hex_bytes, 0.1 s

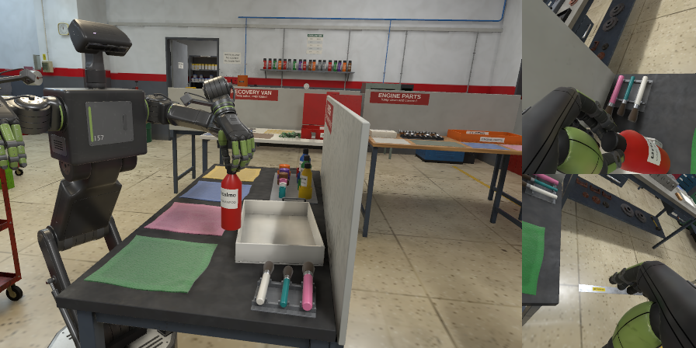R -533 177 737, 0 100 0, 79 0 -62, 96, tips 15 -12 123, 21 106 124, 4 106 125, -13 107 122, -28 104 102. L -71 221 912, 0 100 -1, -60 1 80, 18, tips 15 -30 124, 20 -64 125, 4 -62 125, -12 -56 122, -28 -58 110. Base. Camera 481, 1 25 97, 100 -4 0

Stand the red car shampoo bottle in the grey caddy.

7F97FC80180080080000080080080080080080080080080080080080080080080080B8047FF800800800F7B80080080080080080080080080080080080080080080074C93B800
